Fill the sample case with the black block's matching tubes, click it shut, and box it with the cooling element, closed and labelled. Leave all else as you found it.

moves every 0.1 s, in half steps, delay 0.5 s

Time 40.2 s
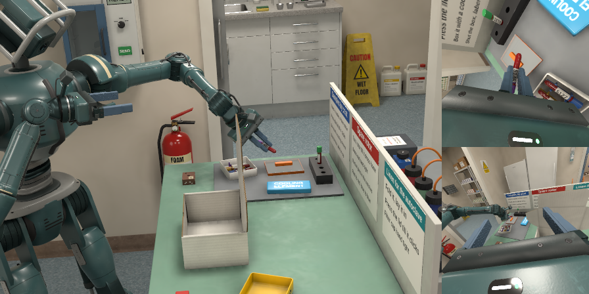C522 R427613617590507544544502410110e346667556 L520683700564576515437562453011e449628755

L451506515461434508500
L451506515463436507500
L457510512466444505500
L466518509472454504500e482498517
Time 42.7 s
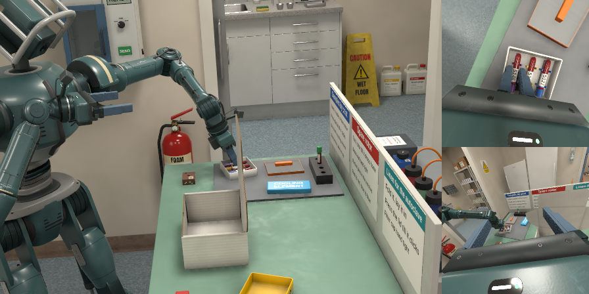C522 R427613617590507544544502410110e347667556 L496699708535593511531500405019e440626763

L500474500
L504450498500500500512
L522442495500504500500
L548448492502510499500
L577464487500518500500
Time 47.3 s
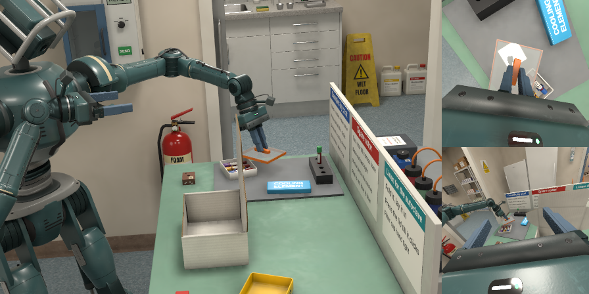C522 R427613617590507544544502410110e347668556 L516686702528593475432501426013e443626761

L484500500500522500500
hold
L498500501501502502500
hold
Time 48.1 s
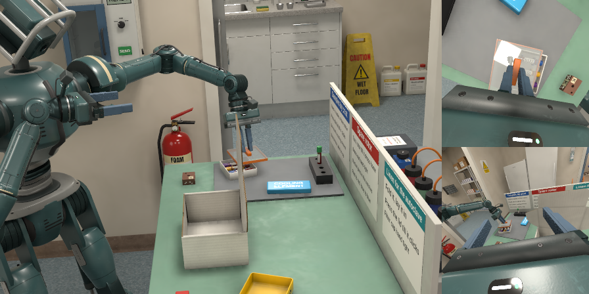C522 R427613617590507544544502410110e347668556 L505686702512593465405501470013e438624765

L475510500490502508500
L486514499494502506500
L494518497
L493512488
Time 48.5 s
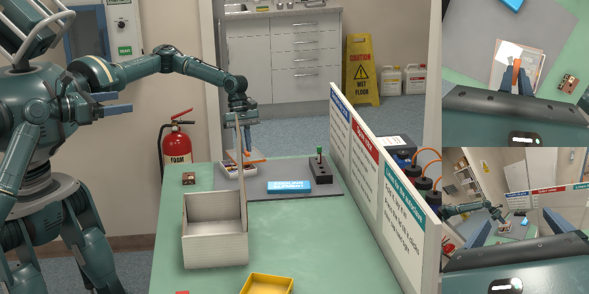C522 R427613617590507544544502410110e347667556 L503687702510592462405498470013e438623765

L490506482
L492504486506500494500
L495506491511500492500
L497512495513500491500
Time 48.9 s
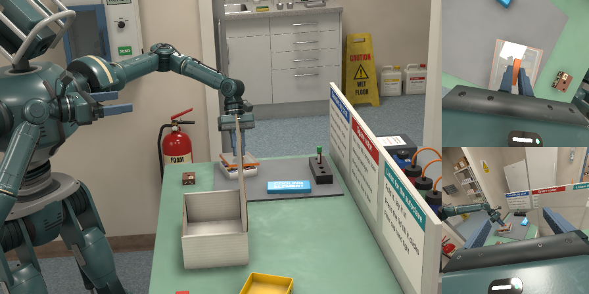C522 R427613617590507544544502410110e347668556 L498690701506590456405492471013e435622767

L498518496511500494500
L499524498505502497500
L498528501
L499532503
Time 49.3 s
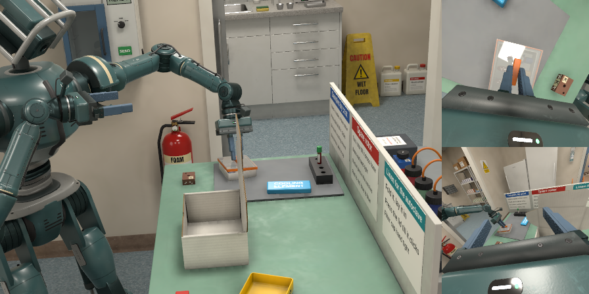C522 R427613617590507544544502410110e347668556 L497692699508591459404495471013e436623767

hold
L501516502
L501498502504500503500
L501482502
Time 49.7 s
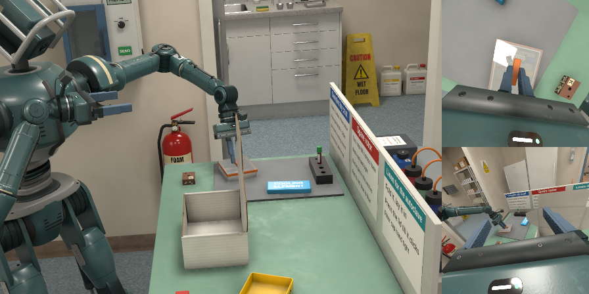C522 R427613617590507544544502410110e347667556 L497694698513592464404502471013e437623766

L500468500
L499464498
L500472500
L501484502
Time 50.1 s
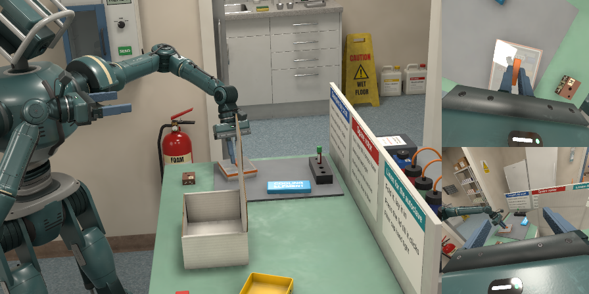C522 R427613617590507544544502410110e346668556 L496694698512592464404501471013e437623766

hold
L500498500
hold
L499494498
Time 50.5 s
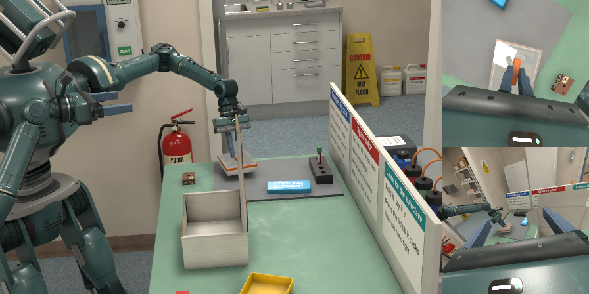C522 R427613617590507544544502410110e347667556 L496688698511593465404501471013e436622767

L497474495500496500500
L491452484500490500500
L471452452502472499500
L450466420502454499500
L440472403499446498500
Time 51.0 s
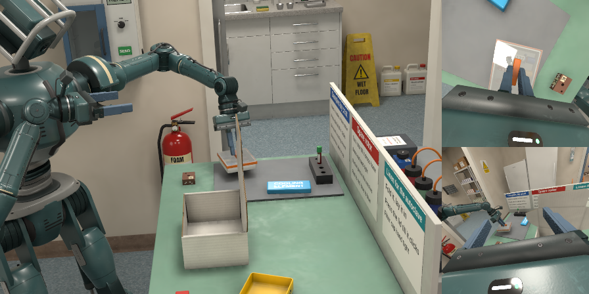C522 R427613617590507544544502410110e347667556 L497687698511593465404501471013e436622767

L439472401499442498500
L440472403500442500500e573530433
L442474402498442501500e584526408
L452478396497444499500e588526377
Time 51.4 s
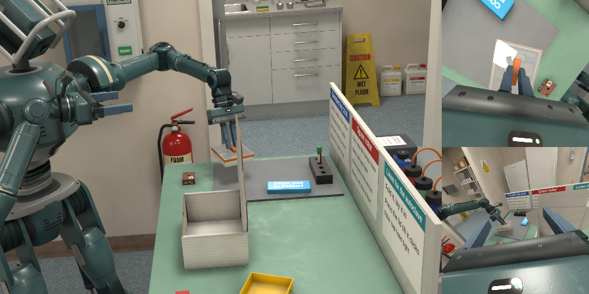C522 R427613617590507544544502410110e347667556 L492678691517593468410501457013e436622767

L466482388499448498500e584528354
L484490383500454500500e568518342
L501494381500460500500e547512344
L511498378498466501500
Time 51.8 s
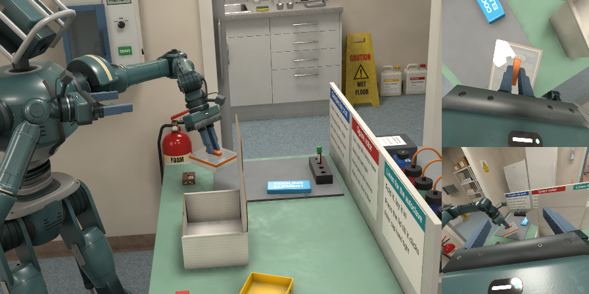C522 R427613617590507544544502410110e346667556 L478672669529593478436502423013e447627757

L515500378497468499500
L515500382499470498500
L515500387499472498500
L514500408497478499500
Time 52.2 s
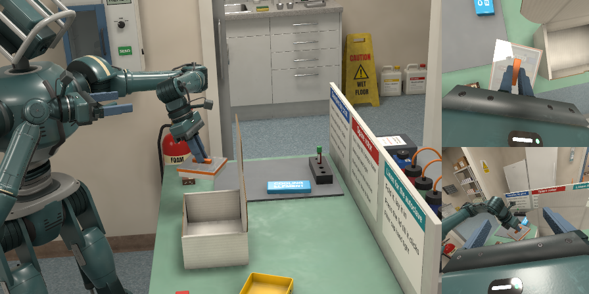C522 R427613617590507544544502410110e347668556 L472669644536593490468502405013e464632727

L508500436497484499500
L505502468
L502502492500498500500
hold
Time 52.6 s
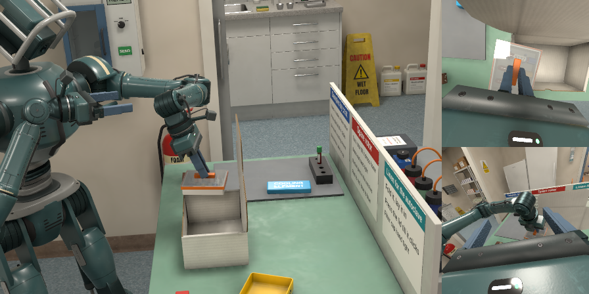C522 R427613617590507544544502410110e347668556 L475669618537593499493502400013e467633695

hold
L512524500500496500500
L521550500500494500500e498518501
L516570500500496500500e497526504
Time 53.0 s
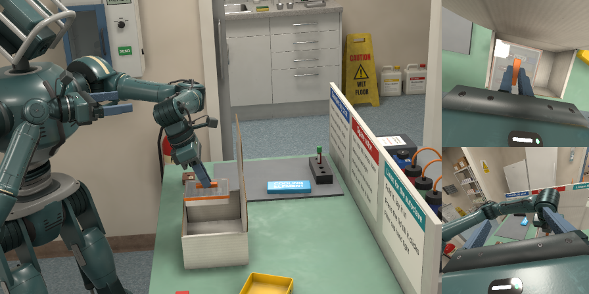C522 R427613617590507544544502410110e347668556 L477669606537593502503501400013e463633679

L505578502e497534506
L501578502e496534505
L500568500
L500548500498500501500
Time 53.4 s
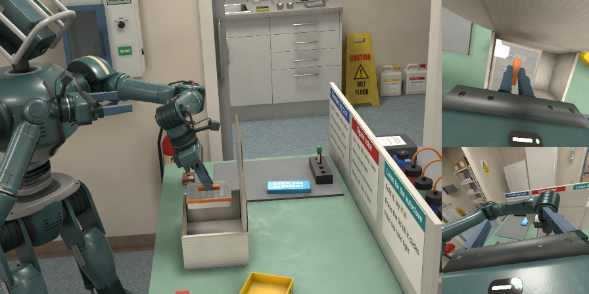C522 R427613617590507544544502410110e347668556 L479673607537593503505501400013e463634679

L498530501498500501511
L498514501
hold
hold
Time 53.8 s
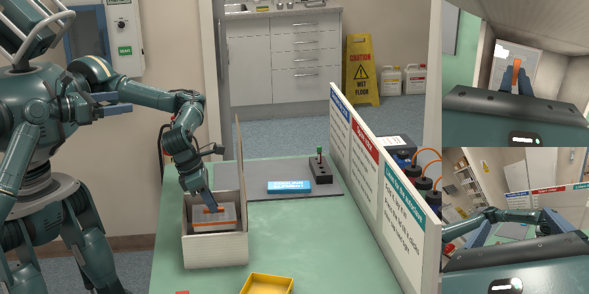C522 R427613617590507544544502410110e347668556 L481689607537593504506502400013e462640679

L500500500
hold
hold
L497472499
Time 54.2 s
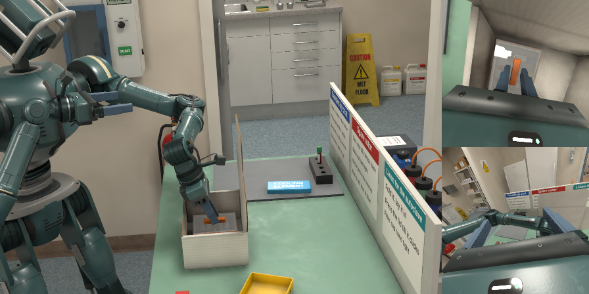C522 R427613617590507544544502410110e347667556 L480695607537593503507501400024e462644680

L496442500
L496420500
L493414508502500499540
L491428542501500502540e516466533
L490452578499502503540e523476574
L492478607499502503540e522484602
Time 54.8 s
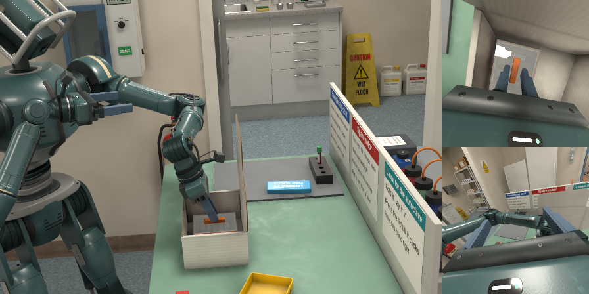C522 R427613617590507544544502410110e347668556 L480691607537593503506501400024e462643680

L491494621500502504534e515480619
L490502624503502505500e506484627
L490502624501502506500
L498504625501504506500
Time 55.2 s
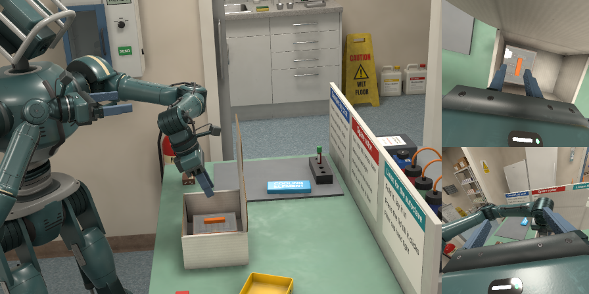C522 R427613617590507544544502410110e347667556 L478675613536593503506501400042e464636683

L513506619501504506500
L548514592501502506500
L585520559500502504500
L607524525500504504500
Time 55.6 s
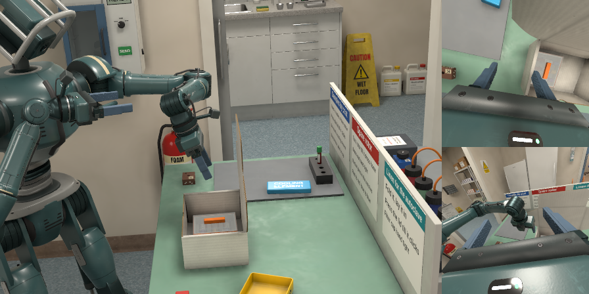C522 R427613617589507544544502410110e347668556 L476673638534594502504501400078e468632708

L618524504500504504500
L621526495
L620526491501502502500
L619524492501504502500
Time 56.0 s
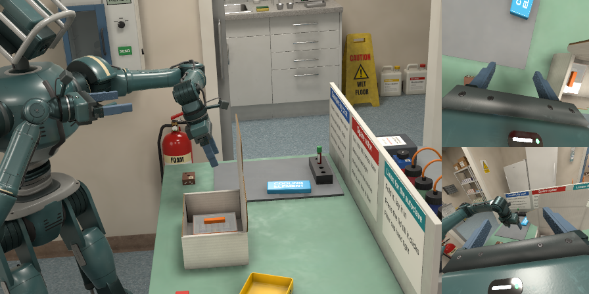C522 R427613617590507544544502410110e347668556 L483675661531595501501500400080e462631733

L607524491
L570532494500502500500
L532538496
L511526499
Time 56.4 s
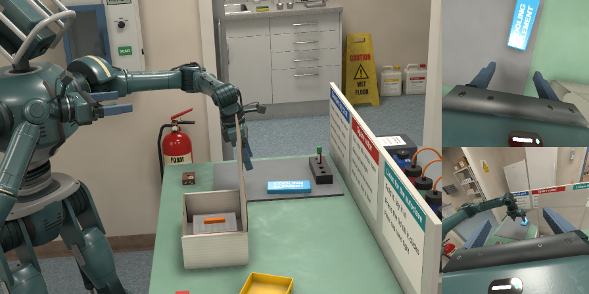C522 R427613617590507544544502410110e347668556 L509680662527596500499500400080e462633732

L504510498
hold
L499500498
L500502500
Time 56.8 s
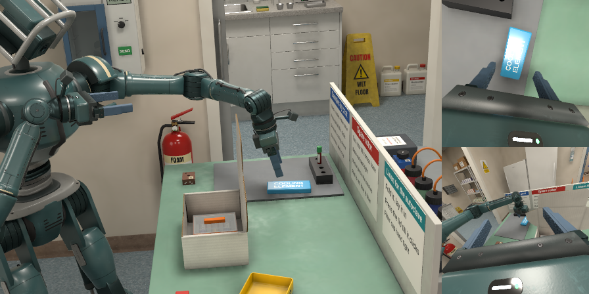C522 R427613617590507544544502410110e347668556 L528687661526597500497501400080e466635720

L506516503
L514530504500502500500
L517538502
L515540503500502500500
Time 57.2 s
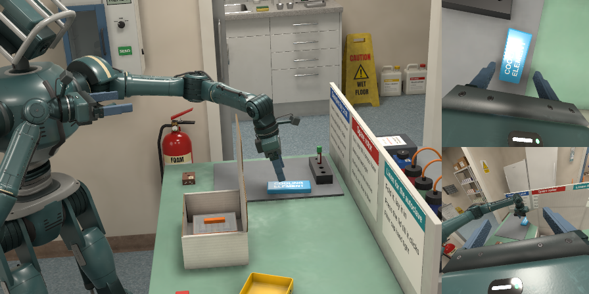C522 R427613617590507544544502410110e347668556 L529689661526597500497501400080e466637719

L512536500
L509530500
L504516500
L500504500
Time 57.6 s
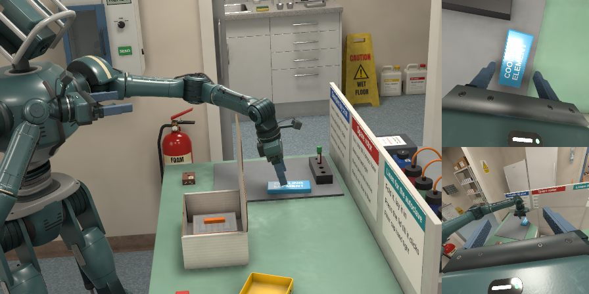C522 R427613617590507544544502410110e347668556 L530693662526597499496501400080e466638718

hold
hold
L500500500500500500493
hold
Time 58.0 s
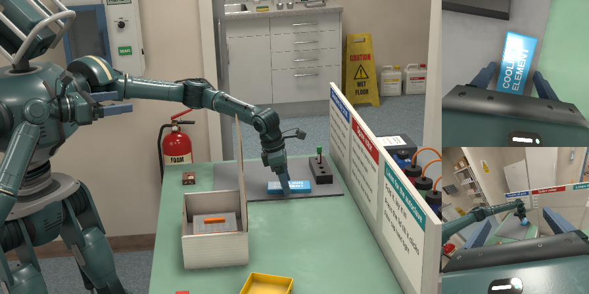C522 R427613617590507544544502410110e347668556 L533701662526597499495501400080e465641715

L500500500500500500493
L500500500500500500493
hold
L500500500500500500493
hold
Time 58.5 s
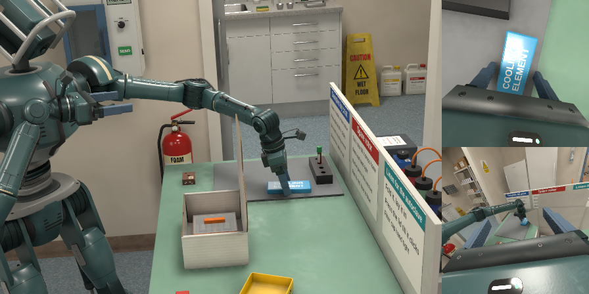C522 R427613617590507544544502410110e347668556 L533701662526596499495501400080e465642715

L500500500498500501493
Le501492502
hold
L501496502
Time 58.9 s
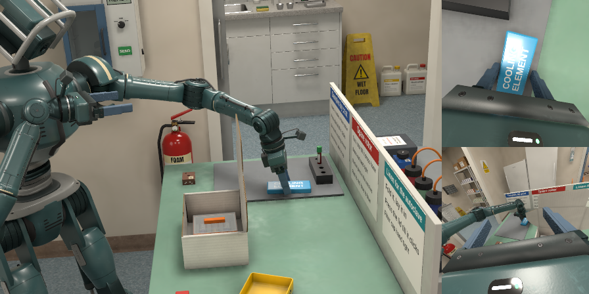C522 R427613617590507544544502410110e347668556 L533701662526596499495501400066e465642715

L500474509500500500493
L496446518502500499500
L478432519
L457432512
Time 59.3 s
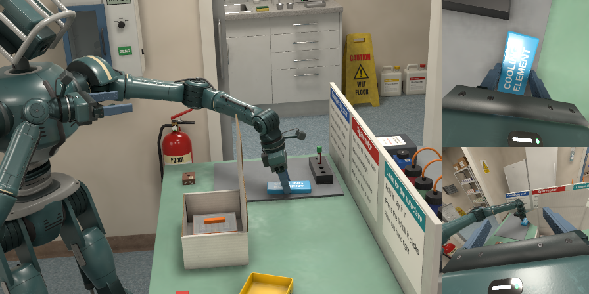C522 R427613617590507544544502410110e347667556 L533701662526597499495500400058e465641715

L420450500500498500500
L391466489500496500500
L377474483501496502500
L373474481e490490528
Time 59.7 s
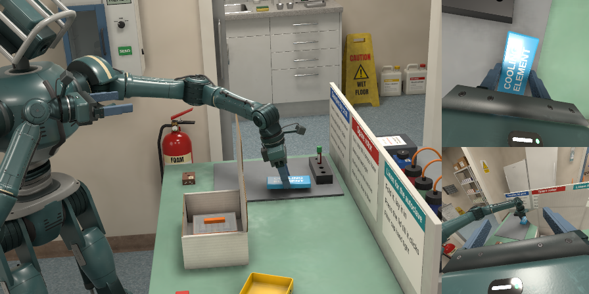C522 R427613617590507544544502410110e347668556 L533695664526596499495500400058e466638718

L373476481501498502500e494486519
L373476481500496500500
L376476474
L385476461499496503500
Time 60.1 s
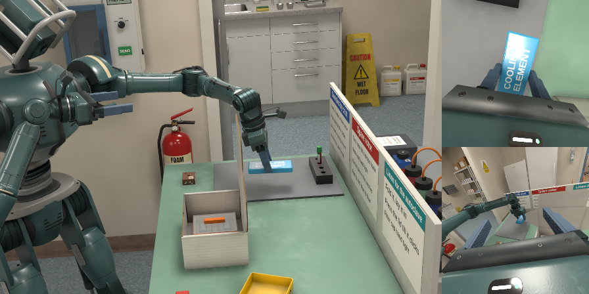C522 R427613617589507544544502410110e347668556 L516684664527596500497501400058e463635729

L415482428499496503500
L449488395500496500500
L483496377
L508500373500498500500e510500373
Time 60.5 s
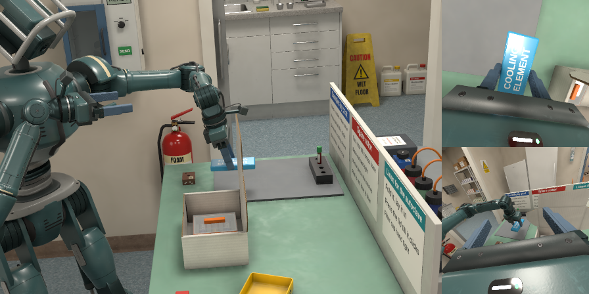C522 R427613617590507544544502410110e347668556 L489678660527596501499501400058e462633734

L517500372e499494377
L518500371497498499500e488492379
L518500371497496499500
L518500371
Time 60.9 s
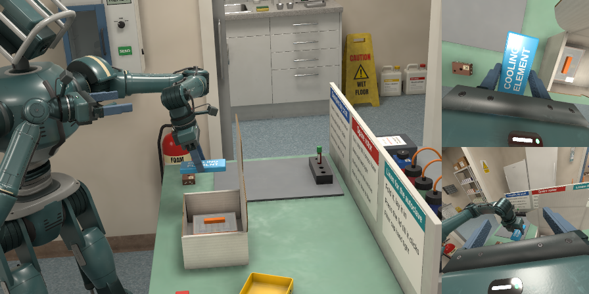C522 R427613617590507544544502410110e347668556 L470674646527596501502501400058e466634718

L518500374499498498500
L517500381
L515500403
L512498430498500496500
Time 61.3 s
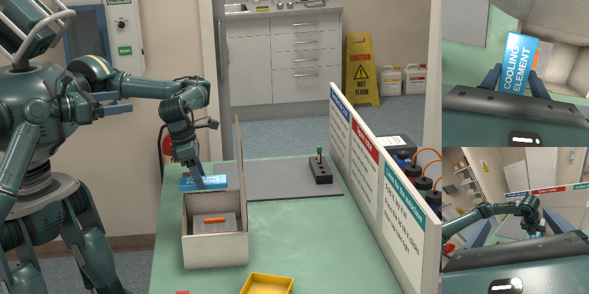C522 R427613617590507544544502410110e347667556 L473674618526597502504501400058e466634690

L508500461
hold
hold
hold
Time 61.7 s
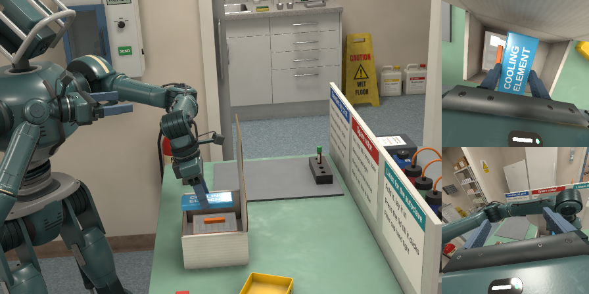C522 R427613617590507544544502410110e346667556 L476675591525597503506502400058e456631663

hold
L500498500
hold
L502498499
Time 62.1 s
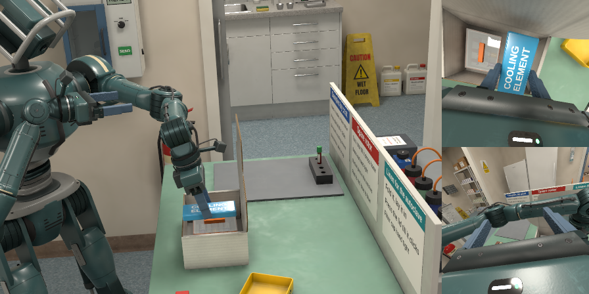C522 R427613617590507544544502410110e346667556 L477675581527596503506501400058e449629653

hold
hold
hold
L505518504
L508540507
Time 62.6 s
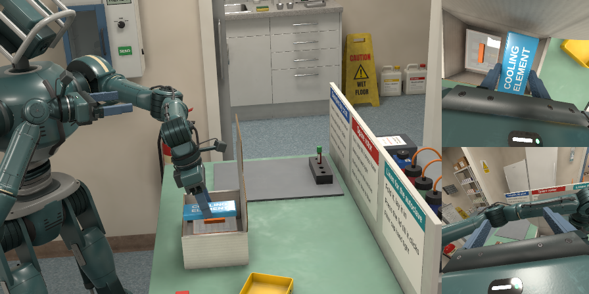C522 R427613617590507544544502410110e346667556 L478674581527596503506501400058e449629653

L507558505
L504568503
L501572502
L500570500e493526495
L502556499
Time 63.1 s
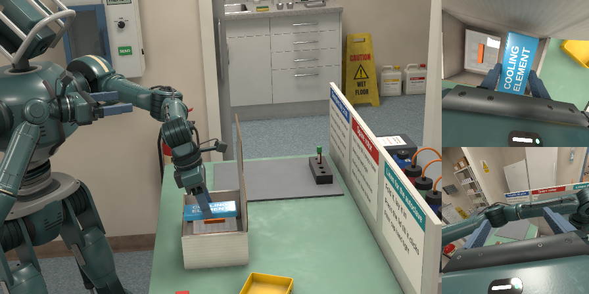C522 R427613617590507544544502410110e346667556 L478676581527596502506501400058e449630653

L500540500
L500528500
L500522500500500500510
L500512500500500500507
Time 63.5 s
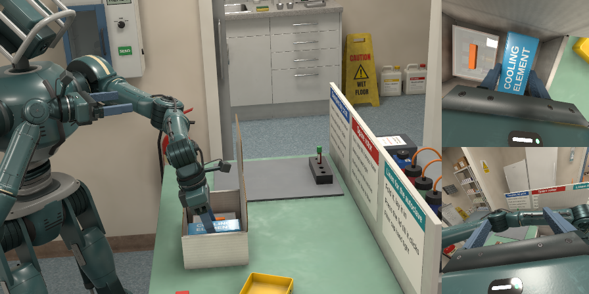C522 R427613617590507544544502410110e346667556 L479690582527596503506501400058e448637654

hold
hold
hold
hold
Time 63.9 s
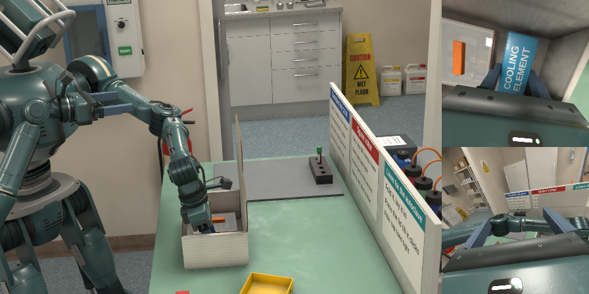C522 R427613617590507544544502410110e347667556 L480700582527596503506501400058e446641653

L497478499
L497454499
L496434500
L496424500
L496418500
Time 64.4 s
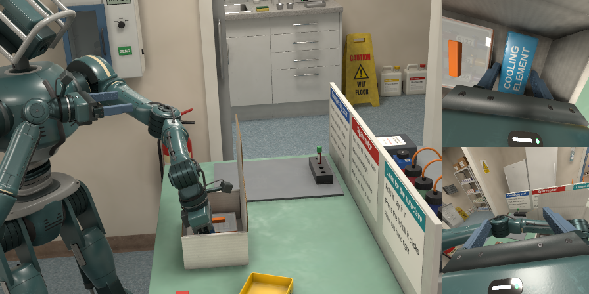C522 R427613617590507544544502410110e347667556 L480702582527596503506501400065e446642653

L491418500502500499493
L479424507502500495500e512460509
L467434516499500489493
L468452520499500487493
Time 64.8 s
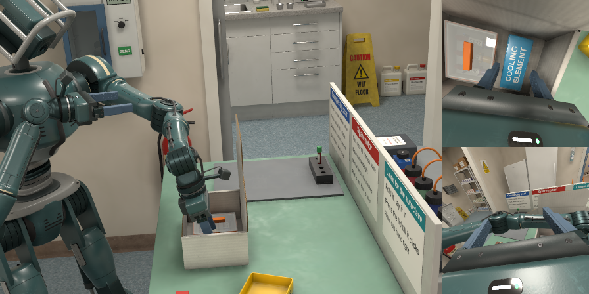C522 R427613617590507544544502410110e347667556 L479691582527596503506501400065e448638654

L472470515500500488493
L482488508500500496493
L495496503500500500493
L501500502500500500493
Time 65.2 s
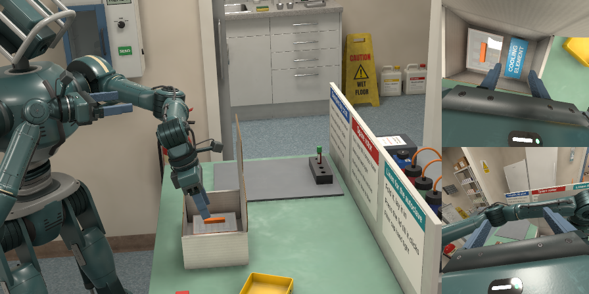C522 R427613617590507544544502410110e347668556 L475674583530595503506501400054e450630655

L500500500500500500493
L500500500500500500493
L501500502500502500495
L501492511500512500500
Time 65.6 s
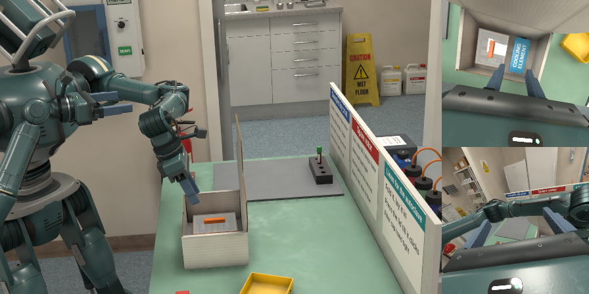C522 R427613617590507544544502410110e347668556 L470668586536593502506500400040e453627659

L502482524500526500500
L502472542497542499500
L505464554496554500500
L505460559497560499500e541488596
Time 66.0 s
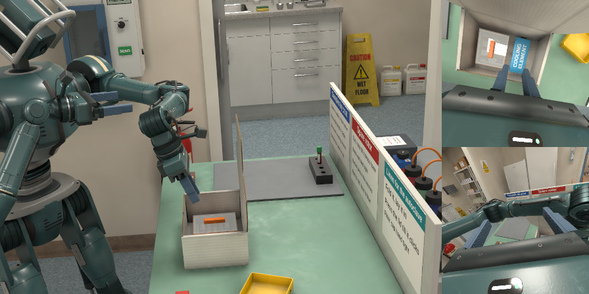C522 R427613617590507544544502410110e347667556 L470668586536593502506500400028e453627659

L503458560497562499500e532486596
L501458561497564499500e525490600
L502458563497564499500
L503460560498560501500
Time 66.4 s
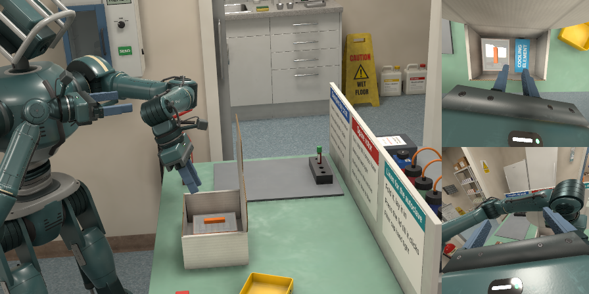C522 R427613617589507544544502410110e347667556 L471663593536593492481499402028e459627668

L500464555498556501500
L501472543497544499500
L500480530499530498500
L501490513500516500500
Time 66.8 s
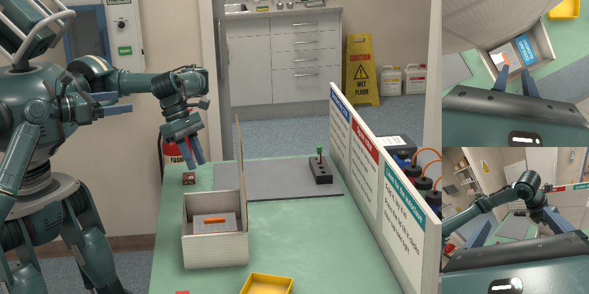C522 R427613617589507544544502410110e346667556 L471654606529592473438497422028e467624689

L500498504
hold
hold
hold
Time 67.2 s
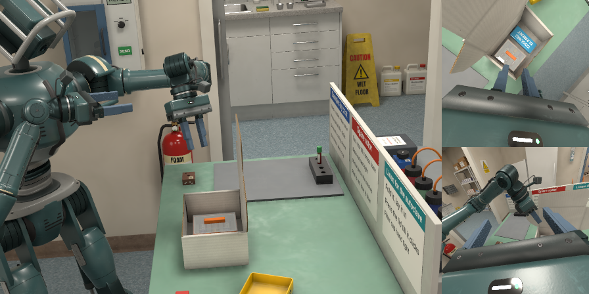C522 R427613617590507544544502410110e347668556 L472646617518591462414496450028e468624706

hold
hold
L500502500
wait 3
B500499501
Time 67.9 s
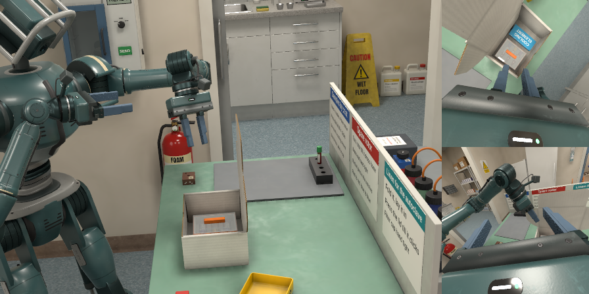C522 R427613617590507544544502410110e347667556 L472646618516591462411496454028e468624709

B501497505
B502493510
B504488515
B505484520
B507481526
B508478530
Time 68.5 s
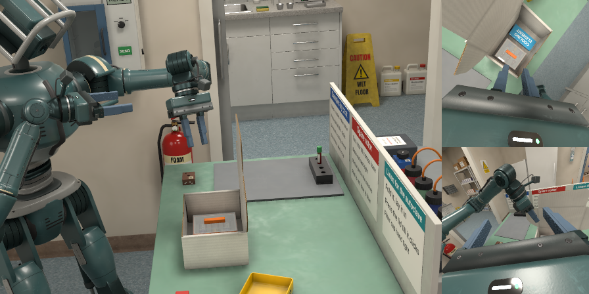C522 R427613617589507544544502410110e347667556 L472646618516591462411496454028e468624709

B509475534
B510473538
B511470541
B511468544
